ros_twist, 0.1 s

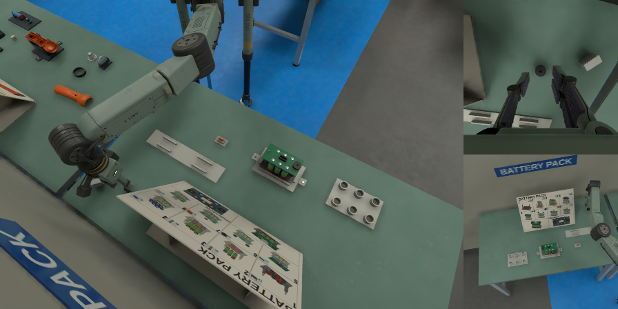R 865 -195 58, 0 0 -100, -29 -96 0, 42. Base. Camera 1083 181 757, -44 -6 -90, -10 100 -3

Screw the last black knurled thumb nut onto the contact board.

twist: {linear: {x: -0.002, y: 0.007, z: -0.094}, angular: {x: 0.00, y: 0.00, z: 0.00}}
gripper: {position: 0.042}
cmd_vel: {linear: {x: 0.000, y: 0.000}, angular: {z: 0.00}}
